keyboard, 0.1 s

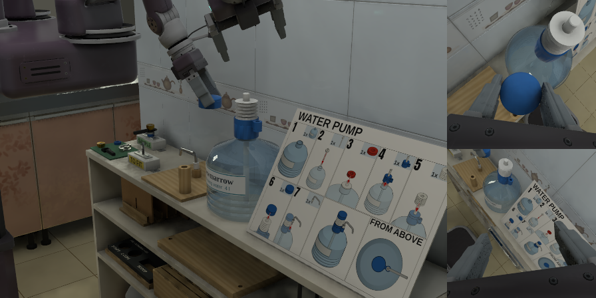R 47 131 1012, 22 73 64, 93 -36 8, 94. L -34 321 1402, 51 85 -13, -24 -1 -97, 57. Base. Camera 583, 0 31 95, 100 1 0

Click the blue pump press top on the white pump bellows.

L> d11 r13 s11 x10
